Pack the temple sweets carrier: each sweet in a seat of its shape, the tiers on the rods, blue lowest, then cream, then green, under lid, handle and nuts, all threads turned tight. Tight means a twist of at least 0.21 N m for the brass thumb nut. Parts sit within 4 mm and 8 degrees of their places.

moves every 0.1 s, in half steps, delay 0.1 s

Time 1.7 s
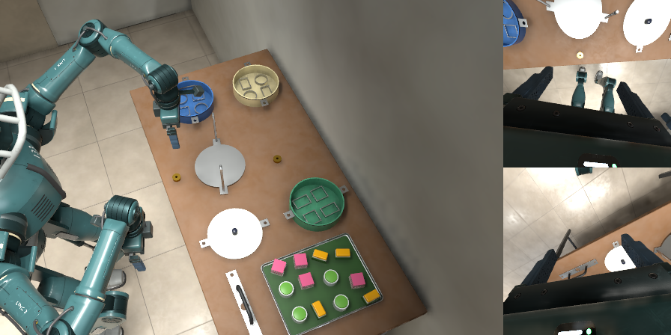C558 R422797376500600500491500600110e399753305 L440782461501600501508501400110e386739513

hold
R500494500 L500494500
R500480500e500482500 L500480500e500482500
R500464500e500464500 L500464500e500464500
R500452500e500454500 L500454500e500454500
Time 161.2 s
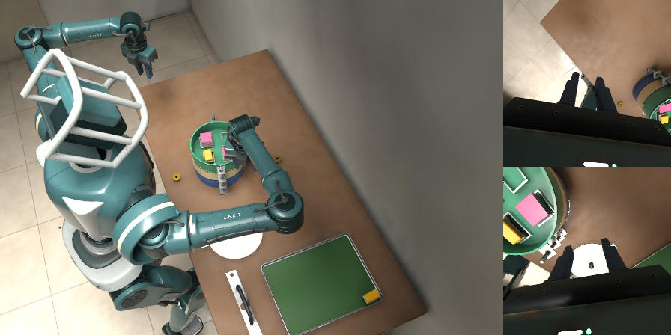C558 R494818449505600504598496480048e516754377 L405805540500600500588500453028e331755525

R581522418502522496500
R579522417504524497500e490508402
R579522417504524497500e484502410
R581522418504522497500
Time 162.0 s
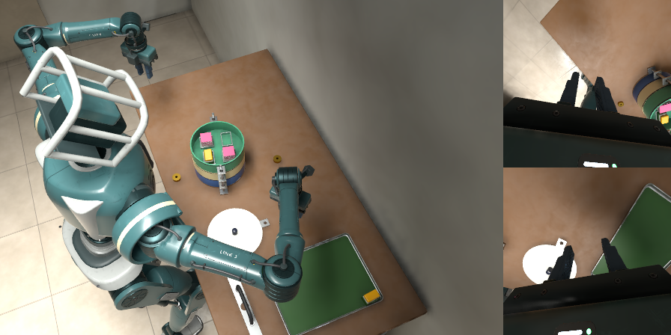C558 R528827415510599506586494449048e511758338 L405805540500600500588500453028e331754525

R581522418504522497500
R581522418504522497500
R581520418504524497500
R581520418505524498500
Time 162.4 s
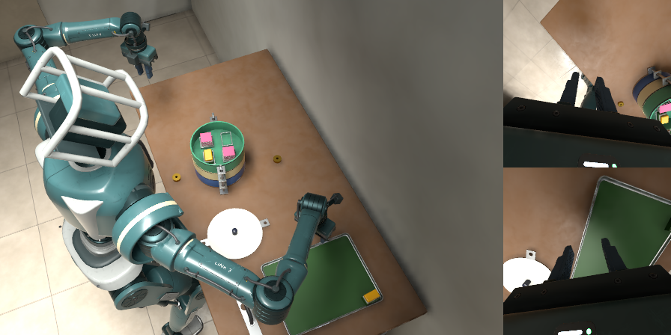C558 R545832397513599507576495435048e506760328 L405805540500600500588500453028e331754525

R581522418506522497500e488498480
R579522417505522496500
R581520418504522497500
R581522418505522498500
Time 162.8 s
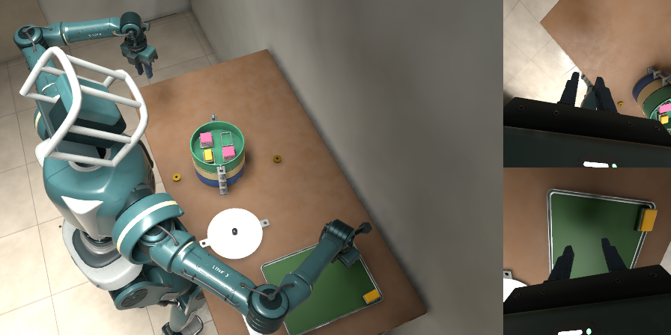C558 R562836380516598509564497423048e504761324 L405805540500600500588500453028e331753525

R578522419505522498500
R573520425505522498500
R557514442504518497500
R540510462504510497500
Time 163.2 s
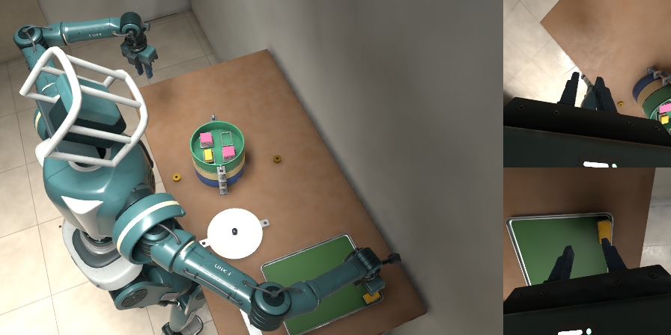C558 R579841364517598510550500414048e505763327 L405805540500600500588500453028e331753525

R519506481501504498500
hold
hold
hold
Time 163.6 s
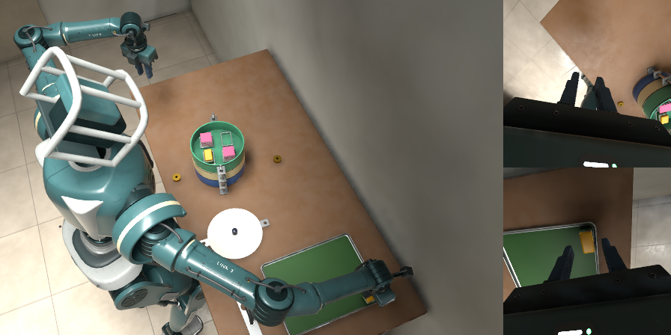C558 R584842359519598511546501411048e507765329 L405805540500600500588500453028e331753525

R502514501500502500491
R502528501
R499540502500502500500
R499544502500502500500
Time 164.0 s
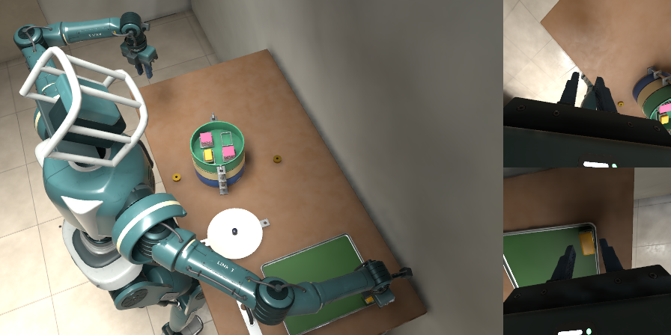C558 R584845359519598511546501411039e507766330 L405805540500600500588500453028e331753525

R500540500
R500534500
R499520502
hold
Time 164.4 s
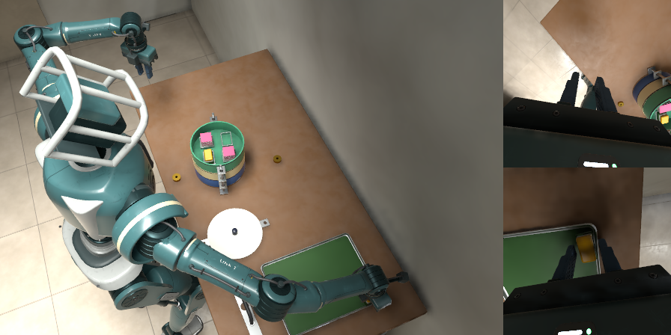C558 R584853359519598510545501411039e508769333 L405805540500600500588500453028e331753525

hold
R500500500500500500486
hold
hold
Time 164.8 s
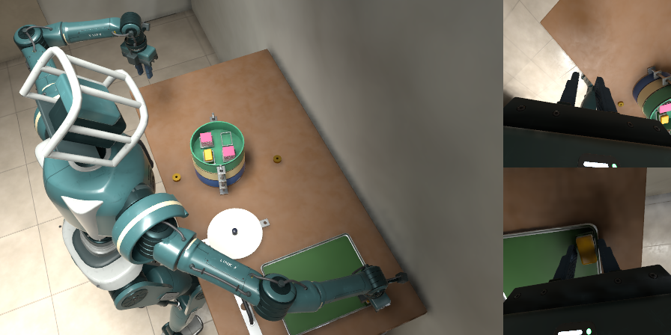C558 R584854359519598510545501411032e508770333 L405805540500600500588500453028e331753525

hold
hold
hold
R495480504500498500500 L510500485
R489460512500496500500 L523498469
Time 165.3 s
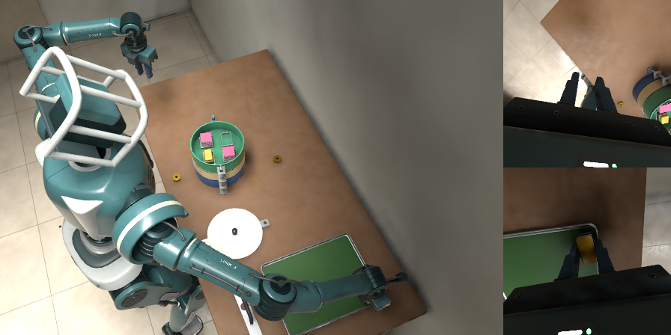C558 R584854359519598510545501411026e508770333 L405805539500600500588500453028e331753525

R472446533497488501500 L539498451
R453444555496480503500e486466470 L548500439
R440448572496474503500e488470476 L542500445
R431458579498470504500e490478481 L528500463500500500500
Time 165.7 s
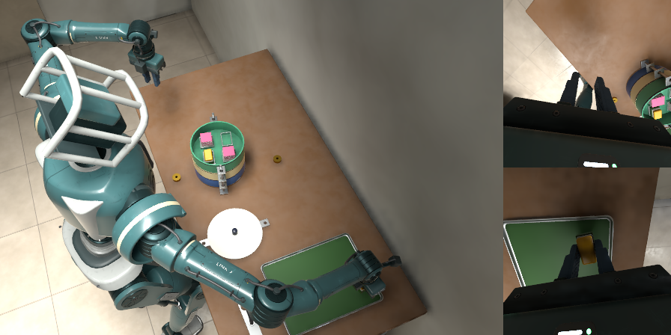C558 R577843367517598511554499416026e506764328 L413805529500600500588500452028e337750528

R429468585498468504500 L515500481
R426474585498468504500
R426472585498468504500
R426472585499468502500
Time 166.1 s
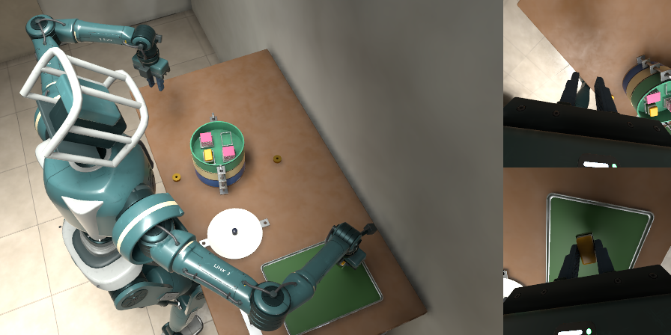C558 R562836385513598512572499430026e505761326 L416805525500600500588500453028e341748529

R428474586499468502500
R427474588499468502500 L500500500
R427472588499468502500
R426472585499468502500e523488539
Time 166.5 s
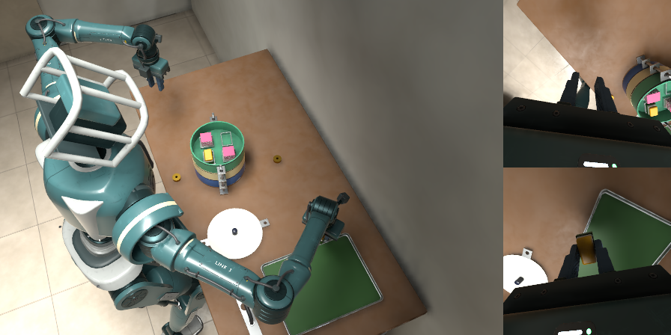C558 R546830403510599514586499449026e507760329 L416805525500600500588500453028e341748529

R427474584501468503500e523486546
R426474585501468503500
R428474586501468503500
R428472586501468503500
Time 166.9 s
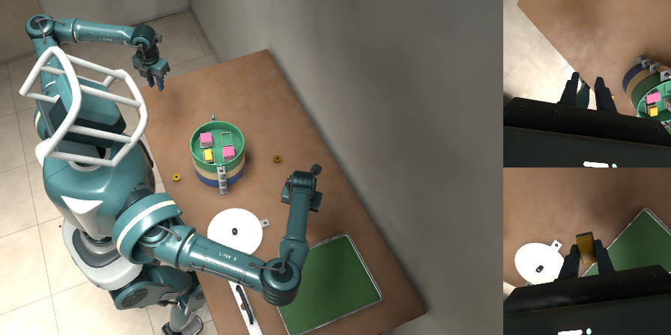C558 R531825420505599515595499470026e511758338 L416805525500600500588500453028e341747529

R426472585502468501500
R426474585502468501500e517486575 Le500502500
R426474585502468501500
R428472586502468501500
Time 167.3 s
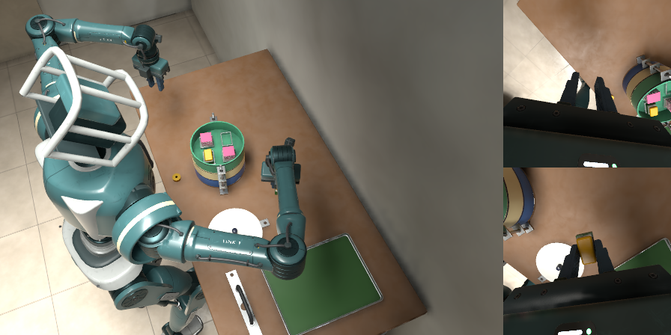C558 R515819438501599516600500493026e515756352 L416805525500600500588500453028e341748529

R428472586504468502500
R426472585504468502500
R426474585504468500500
R428474586504468500500e489482589
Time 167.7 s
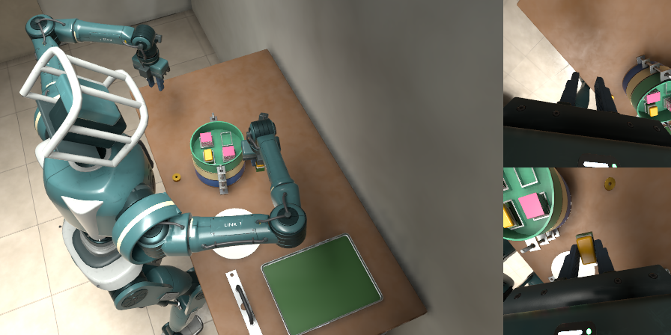C558 R500813456496598518599501516026e517754370 L416805525500600500588500453028e341748529

R430472583504468500500e484486591
R435474577504472500500e481488580
R448482561504478500500e482496565
R465488541503486499500e486500544
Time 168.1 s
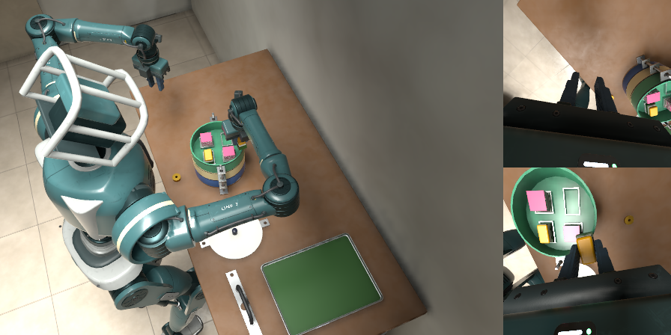C558 R485808473493598519593500537026e514751389 L416805525500600500588500453028e341747529

R483492520502492501500e492500523
Re498498504
hold
hold
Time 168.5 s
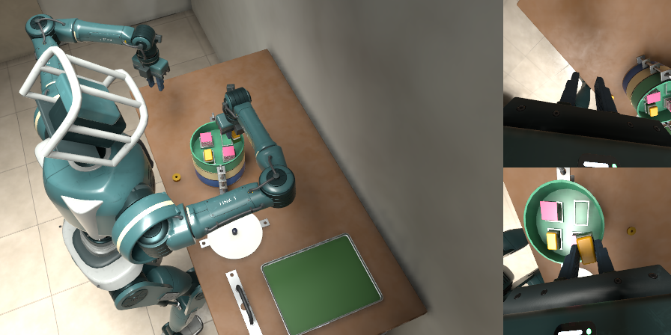C558 R482807476491598519591500542026e512751395 L416805525500600500588500453028e341747529

R500498500
B500503497
B500508493
B500515487
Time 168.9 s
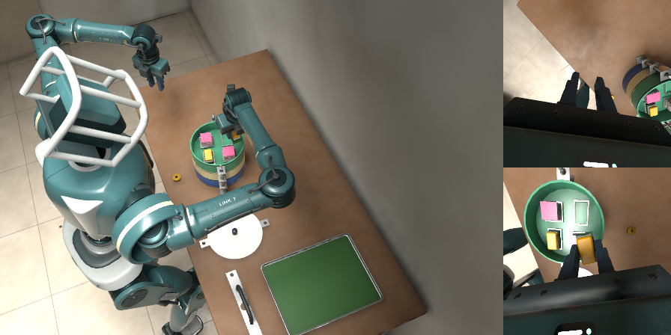C558 R482807476491598520591500542026e512751395 L416805526500600500588500452028e341748530

B500520482
B500525478
B500529474
B500533471
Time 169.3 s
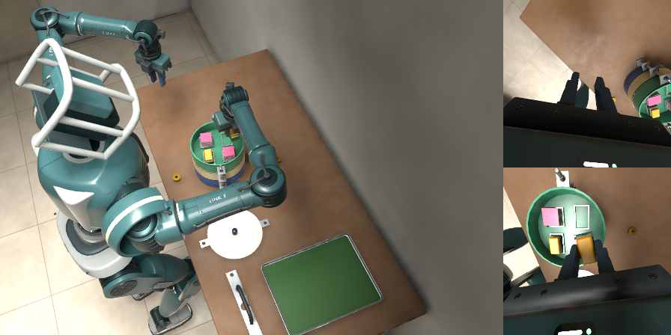C558 R480807478492598520593500537026e506751395 L417805531500600500585500447028e342748538

B501536469
B501537468
B501537467
B500536468
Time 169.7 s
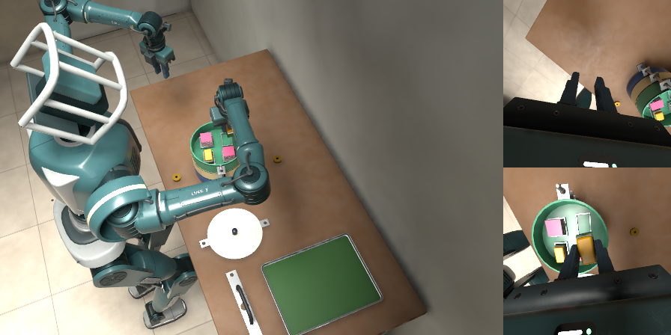C558 R478807482494598520596500529026e496751397 L420805540500600500581500441028e346748554

B500534470
B500531472
B501528475
B500523479
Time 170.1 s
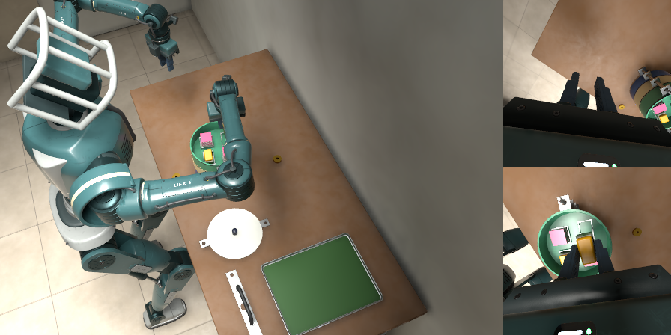C558 R476807486496598521598500519026e486751400 L423805549500600500574500433028e350748570

B500518484
B500512489
B500507494
hold
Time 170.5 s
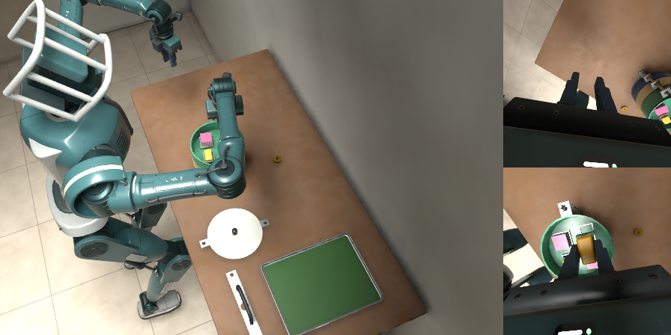C558 R475807488497598521599500515026e481751401 L425805554500600500571500430028e354748578

hold
R500502500
R497518504
R495538505
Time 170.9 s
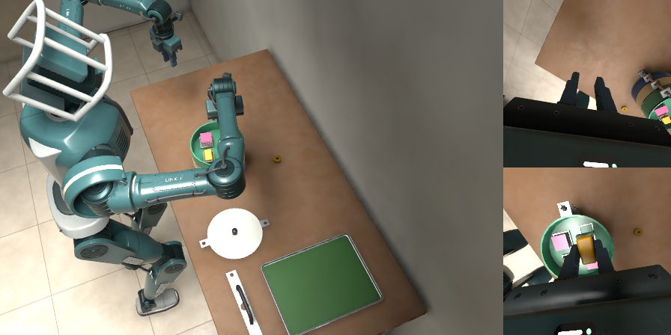C558 R475807488497598521599500515026e481751402 L425805553500600500571500430028e354748579

R495562505
R497572504
R500566502
R500546500
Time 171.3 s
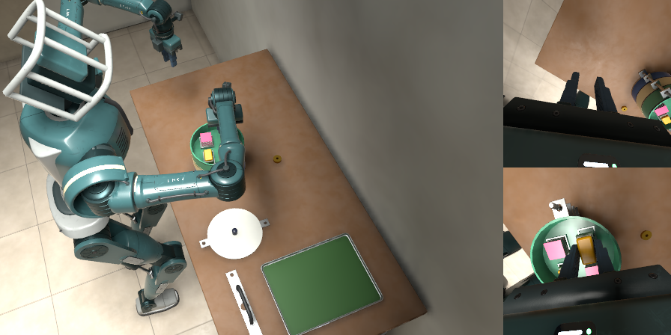C558 R474820489497598521599500515026e481757403 L425805554500600500571500430028e354748579

R500524500
hold
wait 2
R500502500
R500506500
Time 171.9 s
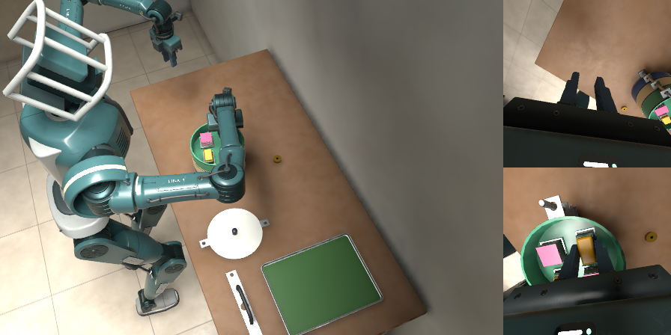C558 R474825489497598521599500515026e481760404 L425805554500600500571500430028e354748579

R500510500500498500500
R500512500
R500512500
R500510500
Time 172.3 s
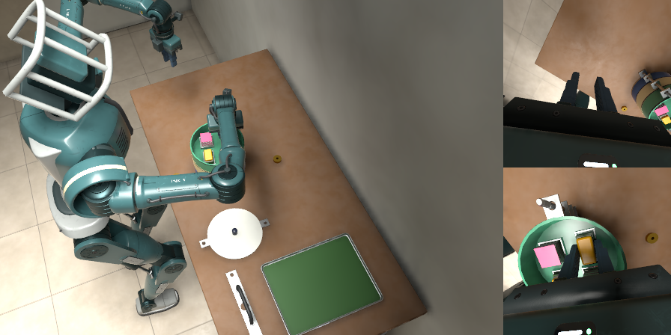C558 R474826489497598521599500516026e481761404 L425805554500600500571500430028e354748579

R500510500
R500510500
hold
R500502500
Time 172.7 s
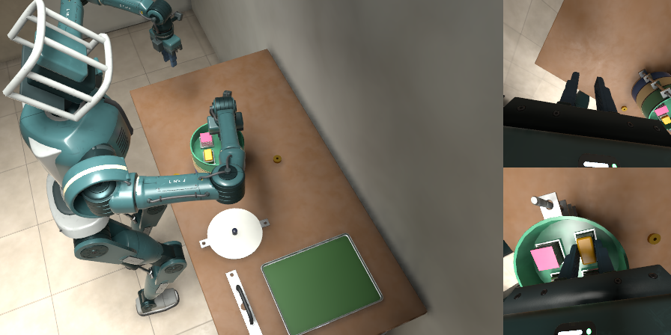C558 R474829489497598521599500516026e481762404 L425805554500600500571500430028e354748579

hold
hold
R500500500498500500513
hold
hold
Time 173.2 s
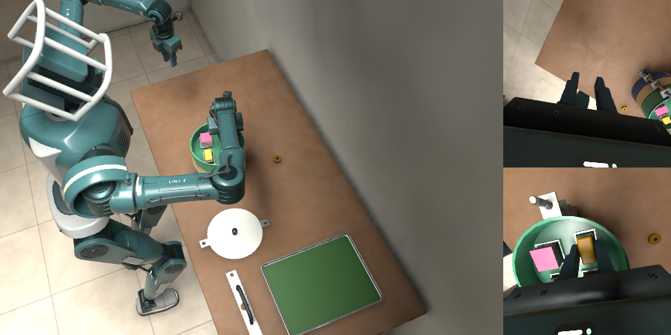C558 R474829489497598521599500516030e481762404 L425805554500600500571500430028e354748579

R500500498
hold
hold
hold
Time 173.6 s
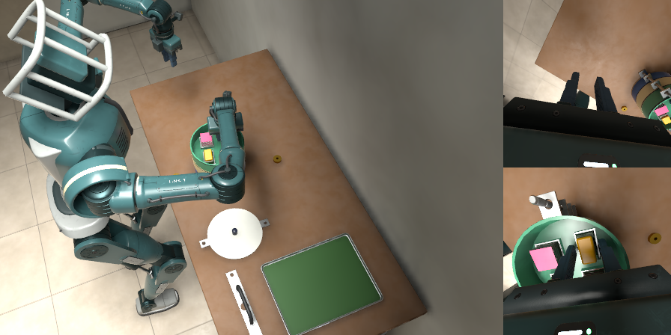C558 R474829489497598520599500516039e481762404 L425805554500600500571500430028e354748579

R500480498
R501458494
R502434480
R502424462498502500500
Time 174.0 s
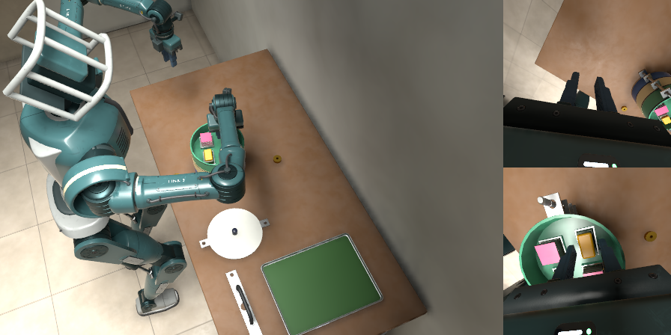C558 R474823488497598520599500516039e481760403 L425805554500600500571500430028e354748579

R505432436494502499500
R508452412492502500500
R509478396492504500500e492476411
R510496390492504500500
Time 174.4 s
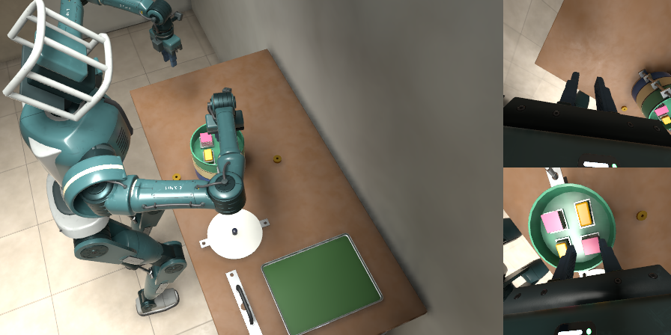C558 R476811474498599517599500514039e481753392 L425805554500600500571500430028e354748579

R508508387490502500500
R510512388490502500500
R510514388490504500500
R508514387490504500500
